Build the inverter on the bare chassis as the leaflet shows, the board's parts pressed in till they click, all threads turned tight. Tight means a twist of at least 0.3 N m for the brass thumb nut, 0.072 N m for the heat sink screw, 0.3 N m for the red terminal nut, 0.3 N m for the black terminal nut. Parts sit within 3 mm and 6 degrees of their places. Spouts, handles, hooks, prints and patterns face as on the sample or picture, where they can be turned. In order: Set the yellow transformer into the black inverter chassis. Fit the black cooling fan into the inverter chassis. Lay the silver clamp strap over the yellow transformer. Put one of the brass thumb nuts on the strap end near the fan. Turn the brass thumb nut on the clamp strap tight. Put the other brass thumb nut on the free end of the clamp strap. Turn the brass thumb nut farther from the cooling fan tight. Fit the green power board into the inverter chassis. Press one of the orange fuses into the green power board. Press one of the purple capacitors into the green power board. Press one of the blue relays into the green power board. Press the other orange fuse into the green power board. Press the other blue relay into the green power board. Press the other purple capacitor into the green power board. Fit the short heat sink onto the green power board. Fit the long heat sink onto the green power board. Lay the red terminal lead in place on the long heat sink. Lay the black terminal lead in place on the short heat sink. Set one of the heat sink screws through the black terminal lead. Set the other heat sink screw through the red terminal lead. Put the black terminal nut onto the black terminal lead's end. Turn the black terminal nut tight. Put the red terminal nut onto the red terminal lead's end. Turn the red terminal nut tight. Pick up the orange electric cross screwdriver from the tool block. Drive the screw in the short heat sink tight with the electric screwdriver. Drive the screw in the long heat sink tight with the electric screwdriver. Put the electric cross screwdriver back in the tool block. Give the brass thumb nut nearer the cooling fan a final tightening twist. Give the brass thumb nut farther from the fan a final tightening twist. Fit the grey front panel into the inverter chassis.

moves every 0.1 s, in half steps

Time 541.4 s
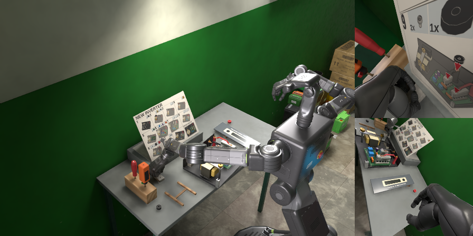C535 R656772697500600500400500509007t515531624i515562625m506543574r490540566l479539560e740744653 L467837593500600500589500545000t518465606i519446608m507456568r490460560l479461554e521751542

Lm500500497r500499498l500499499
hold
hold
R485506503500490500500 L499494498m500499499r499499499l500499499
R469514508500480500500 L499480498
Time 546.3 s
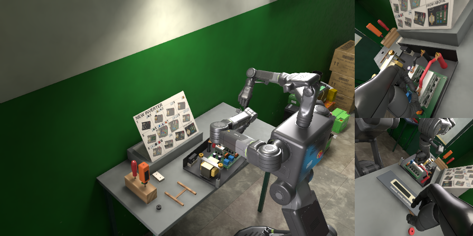C535 R612798713500600500449500414007t515531624i515562625m506543574r490540566l479539560e671735680 L579816637506600502593494535000t518466607i519447607m507455564r490457557l478459552e552754585

L501498497502500496500
L501498497501500497500
L500498496501500497500
hold
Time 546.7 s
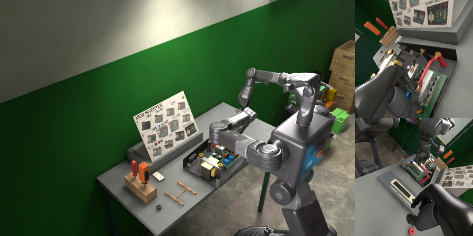C535 R612798713500600500449500414007t515531624i515562625m506543574r490540566l479539560e671735680 L579816637509600502593491535000t518466607i519447607m507455564r490457557l478459552e551754584

hold
hold
L499502498
L500504500
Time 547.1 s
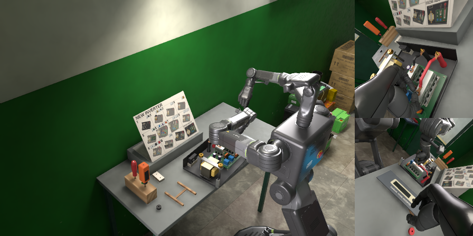C535 R612798713500600500449500414007t515531624i515562625m506543574r490540566l479539560e671735680 L579816637509600503593490535000t518466607i519447607m507455564r490457557l478459552e551754584

hold
L502500499
hold
hold
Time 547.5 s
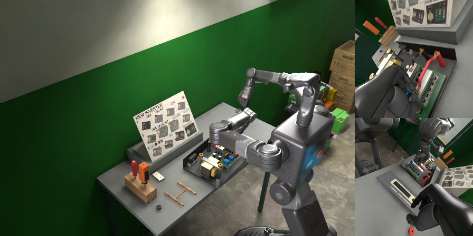C535 R612798713500600500449500414007t515531624i515562625m506543574r490540566l479539560e671735680 L579817637509600503593490535000t518466607i519447607m507455564r490457557l478459552e551755585

L498498497
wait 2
L501498497
hold
Lt500497498i501503498
hold
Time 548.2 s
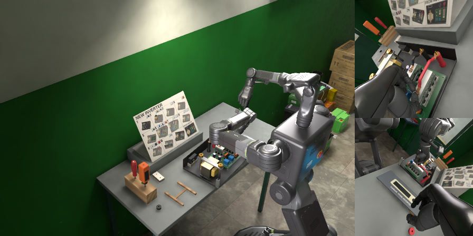C535 R612798713500600500449500414007t515531624i515562625m506543574r490540566l479539560e671735680 L579817637509600503593490535000t518466607i519447607m507455564r490457557l478459552e551755585

hold
L500500496
hold
L499500498
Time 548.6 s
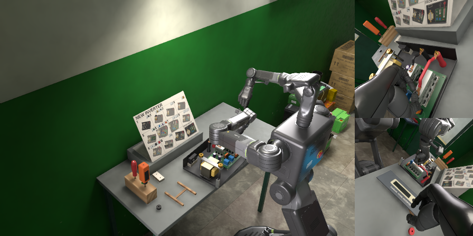C535 R612798713500600500449500414007t515531624i515562625m506543574r490540566l479539560e671735680 L579817637509600503593490535000t518466607i520447607m507455564r490457557l478459552e551755584

Lt500496498i500504499
hold
L501498497
hold
Lt500498499i500502499
Lt500500499i500500499
Lt500501500i500499500
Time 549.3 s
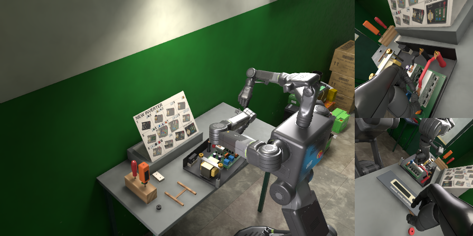C535 R612798713500600500449500414007t515531624i515562625m506543574r490540566l479539560e671735680 L579817637509600503593490535000t517466606i519447608m507455564r490457557l478459552e551755584

Lt500502500i500498500
Lt500503500i500497500
Lt500505500i499492500m500500502r500500502l500500502
Li499492500m500501505r500502503
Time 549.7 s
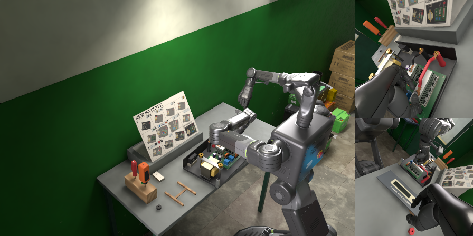C535 R612798713500600500449500414007t515531624i515562625m506543574r490540566l479539560e671735680 L579817637509600503593490535005t517469606i519443608m507455565r490457558l478459552e551755584

Lt500501500m500501507r500502504l501503503
Lt501498500m499501507r500501502l501502503
Lr500500502l500501502
Lr500500502l500500502
Lm500500501r500500502
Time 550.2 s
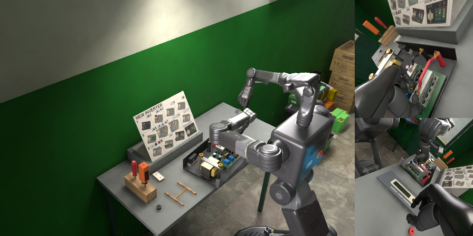C535 R612798713500600500449500414007t515531624i515562625m506543574r490540566l479539560e671735680 L579817637509600503593490535007t518469606i518437608m506457573r490459563l478461557e551755584

Lr500500502l501500502
Lr500500502
Lr500500502l501500502
Lr500500502
Ll500500501
hold
L501494497
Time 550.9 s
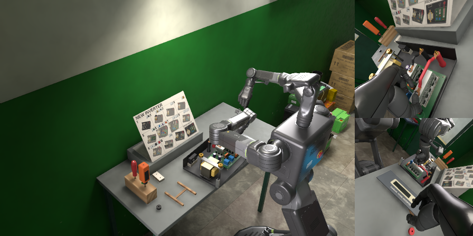C535 R612798713500600500449500414007t515531624i515562625m506543574r490540566l479539560e671735680 L579817637509600503593490535007t518469606i518437608m506457574r490459566l479461560e551755584

L501476497
L501456497
L500450496
L498458497
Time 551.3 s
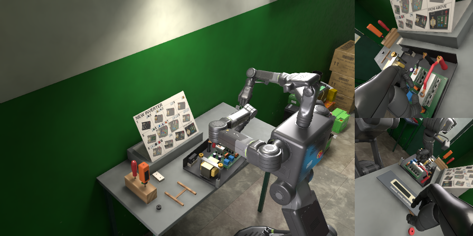C535 R612798713500600500449500414007t515531624i515562625m506543574r490540566l479539560e671735680 L579809637509600503593490535007t518469606i518437608m506457574r490459566l478461560e550752584

L501476497
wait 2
L499498498
hold
Lt500503504i499496506
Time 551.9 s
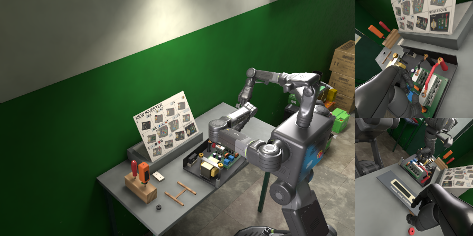C535 R612798713500600500449500414007t515531624i515562625m506543574r490540566l479539560e671735680 L579807637509600503593490535007t518469606i518437608m506457574r490459566l478461560e550750585

Lt500514514i497483515
Lt501530517i497468516
Lt499535512i499465508m500500501
Lt499528504
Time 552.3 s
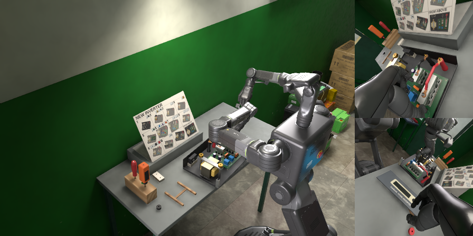C535 R612798713500600500449500414007t515531624i515562625m506543574r490540566l479539560e671735680 L579807637509600503593490535041t518490623i515411625m506457574r490459566l478461560e550750585

Lt497514499i501490498
Lt498506498
hold
hold
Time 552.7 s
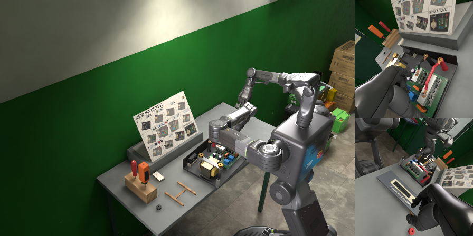C535 R612798713500600500449500414007t515531624i515562625m506543574r490540566l479539560e671735680 L579807637509600503593490535070t516511623i516395623m506457575r490459566l478461560e550750585

hold
hold
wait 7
R505490485500508500500 L496474493500502500500t500492502i500507502e496480500
R510482472500518500500 L486456490500506500500t500486502i500515502e484458494
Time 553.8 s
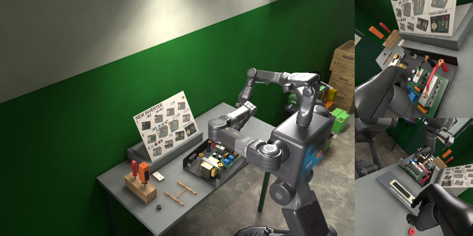C535 R612797711500600500446500416007t515531624i515562625m506543574r490540566l479539560e673734680 L578804637509600502593490534065t516508624i516399625m506457575r490459566l478461560e549749584

R518472462500526500500 L455470474501514502500t499483501i499517501e461456473
R521468455500532500500 L423494457501524502500t499487500i499513500e434470442
R519466452500534500500 L404506447500530500500t500489500i500512500e425480424
R517468453500534500500 L403508446498530501500t500488500i500513500e431484418
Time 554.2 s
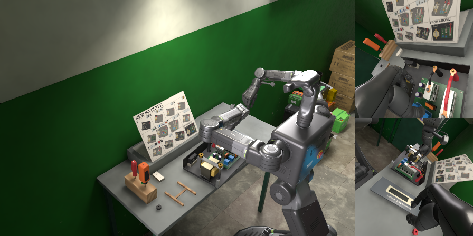C535 R616791703500600500430500429007t515531624i515562625m506543574r490540566l479539560e691729679 L565803630509600501598491520041t515492624i515416625m506457575r490459566l478461560e537742573

R519468455500536500500 L405510444499530503500t500495500i500503500e437484412
R521468455500536500500 L408508442499530503500t500492500i500505500m500500497r500500498l500499498
R522468453500536500500 L413508439501530502500t500498500m500499500r500501500l501500500
R520468454498536501500 L415508434501532502500t500497500i500504500
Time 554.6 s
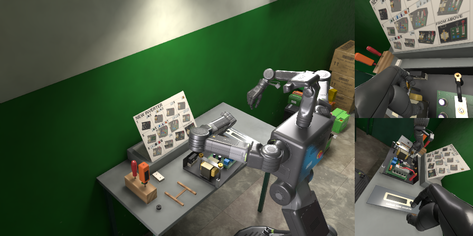C535 R621784693501600501412501453007t515531624i515562625m506543574r490540566l479539560e707728675 L542805616508600499600492494028t515483624i515424625m506456573r490460565l479461559e524739553

R520468454498536501500 L415510431502532503500t500501500m500500501r500500501e463490383
R519468455500536500500 L417510430500530504500t500495499i500506499m500500499r500500499l500500499e472490382
R519468455500536500500 L419508429499530503500t500498500i500501500m500501500r500499500l500499500e482494379
R522472453499534498500 L422512426501532502500t500497500i500503500e491496375
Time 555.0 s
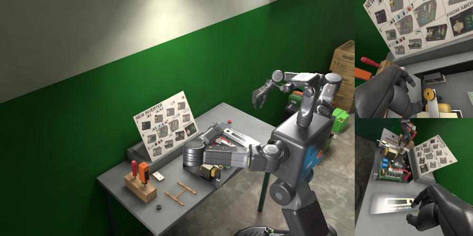C535 R624779685500600500403500475007t515531624i515562625m506543574r490540566l479539560e720729669 L526808603505600498596494474023t515480624i515428625m506457573r490460565l479461559e517738527

R519466455500532500500 L424506425501532502500t500500501i500498500m500500501r500500501l500500501
R517474460500530500500 L426510422501530502500i500499500
R513474468500526500500 L423506421502532503500t500501500
R509484477497518499500 L424510418501532502500
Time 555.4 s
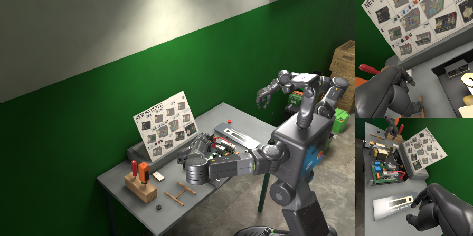C535 R628772676500600501400500498007t515531624i515562625m506543574r490540566l479539560e727733664 L507810585503600498586496449024t515481625i515426625m506457574r490460566l479461560e519738500

R504492488 L429510419501530502500
R502498496500502500500 L431510418501532502500e537500410
R500498500 L433510417501532502500
L434508416504532502500
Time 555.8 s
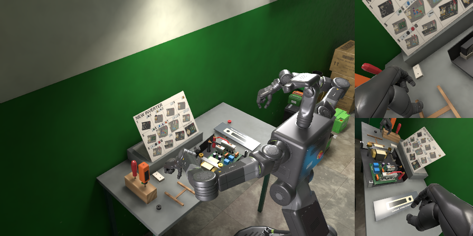C535 R628772675500600500400500500007t515531624i515562625m506543574r490540566l479539560e728733663 L493812567502600498572497430025t515481624i515426625m506457574r490460566l479461560e527739480

L438512411501532502500
R500500500 L443510408501530502500
L447508406501532502500
L448512408501532502500
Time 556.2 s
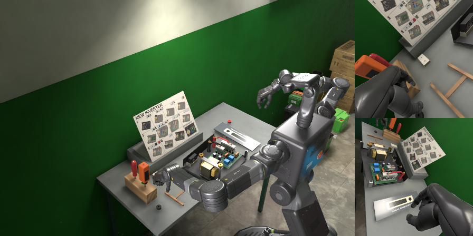C535 R628772675500600500400500500007t515531624i515562625m506543574r490540566l479539560e728733663 L480815547501600499554499416025t515481624i515426625m506457574r490460566l479461560e535740469

L455524419501528502500
L466536436501522502500
L481542462501514502500
L494540490
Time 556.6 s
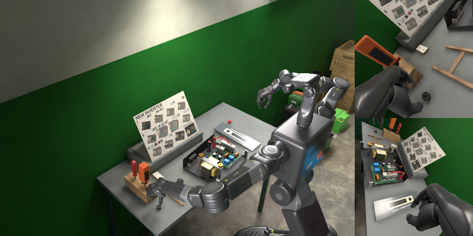C535 R628772675500600500400500500007t515531624i515562625m506543574r490540566l479539560e728733663 L474823535500600500543500410025t515481624i515426625m506457574r490460566l479461560e536741468

L501524502
hold
L501498502
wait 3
R501500502 L500498504
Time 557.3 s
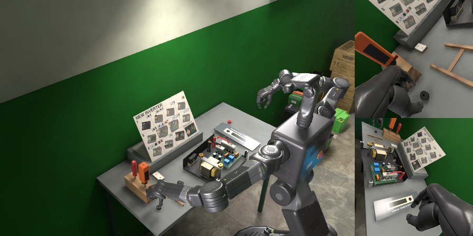C535 R628772675500600500400500500007t515531624i515562625m506543574r490540566l479539560e728733664 L474825535500600500543500409025t515481624i515426625m506457574r490460566l479461560e535741469

R502500503
L500498504
hold
hold
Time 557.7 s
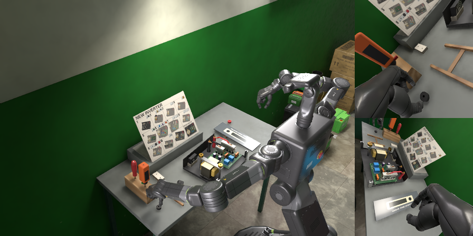C535 R628772675500600500400500500007t515531624i515562625m506543574r490540566l479539560e728733663 L474825536500600500542500409025t515481624i515426625m506457574r490460566l479461560e535741469

hold
L502526499
L503550498
R499500503 L502554499
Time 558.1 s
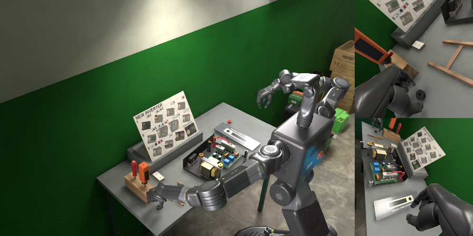C535 R629772675500600500400500500007t515531624i515562625m506543574r490540566l479539560e728733663 L474832535500600500542500409025t515481624i515426625m506457574r490460566l479461560e533742471

L500542500
L500524500
hold
hold
hold
